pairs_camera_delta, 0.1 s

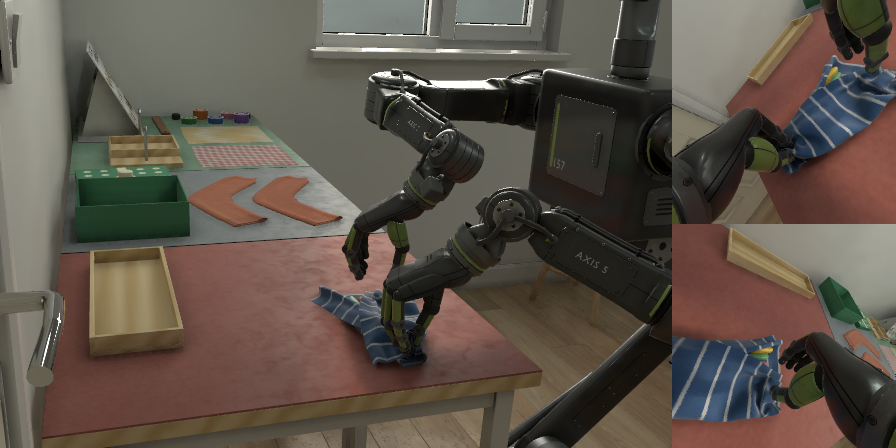R 62 76 1150, -4 95 32, -96 -12 23, 35, tips 15 22 125, 21 72 126, 4 72 125, -13 73 121, -28 74 109. L 95 152 988, -11 94 32, 99 14 -7, 0, tips 16 -38 125, 22 -51 126, 4 -48 126, -12 -47 122, -28 -49 109. Base. Camera 476, 4 -95 -31

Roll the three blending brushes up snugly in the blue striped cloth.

R: position x=+0 y=+13 z=+4 rotation rx=-0.2 ry=+0.1 rz=-0.1 grip=-1 thumb thumb_x=+0 thumb_y=+0 thumb_z=+0 index index_x=+0 index_y=+0 index_z=+0 middle middle_x=+0 middle_y=+0 middle_z=+0 ring ring_x=+0 ring_y=-1 ring_z=+0 little little_x=+0 little_y=-1 little_z=+0 | L: position x=+0 y=-1 z=-1 thumb thumb_x=+1 thumb_y=-18 thumb_z=-7 index index_x=-2 index_y=+10 index_z=-4 middle middle_x=+0 middle_y=+5 middle_z=-3 ring ring_x=+0 ring_y=+0 ring_z=+0 little little_x=+0 little_y=+0 little_z=+0 | base forward=+0 left=+0 turn_left=+0.0
